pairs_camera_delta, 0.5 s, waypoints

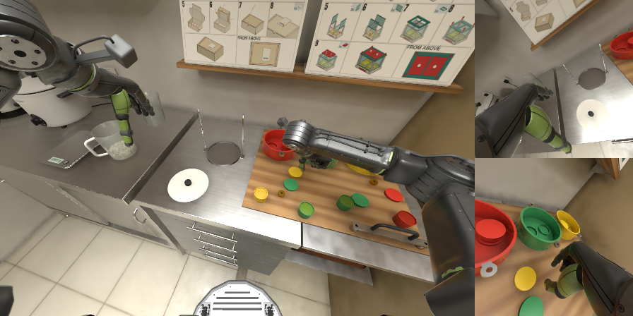R 263 31 608, 6 67 74, 94 -29 19, 16, tips 15 25 124, 15 69 126, 6 43 74, -9 40 66, -22 39 59. L -230 -79 388, 0 69 72, 0 72 -69, 96, tips 15 12 123, 21 -106 124, 4 -106 125, -13 -107 122, -28 -104 102. Base. Head 0 46. Camera 541, 0 -69 -72

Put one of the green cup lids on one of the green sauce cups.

R: position x=-58 y=+45 z=-3 rotation rx=-1.2 ry=+10.3 rz=+15.0 grip=-1 thumb thumb_x=+0 thumb_y=+0 thumb_z=+0 index index_x=+0 index_y=+0 index_z=+0 middle middle_x=+0 middle_y=+0 middle_z=+0 ring ring_x=+0 ring_y=+0 ring_z=+0 little little_x=+0 little_y=+0 little_z=+0 | L: position x=+0 y=+0 z=+0 | base forward=+0 left=+0 turn_left=+0.0
